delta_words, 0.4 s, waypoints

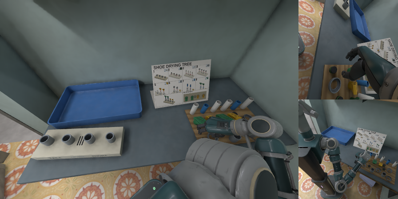R 291 520 234, 7 98 21, -93 -2 37, 46, tips 15 16 124, 24 77 126, 6 77 125, -10 40 66, -21 39 60. Base. Head -37 48. Camera 1452, 0 75 67, 100 0 0

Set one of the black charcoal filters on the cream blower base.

R right 18 down 21 near 9 tipaway 0 open 1t500499500i500500500m500500500r501500500l501500500 B500500500
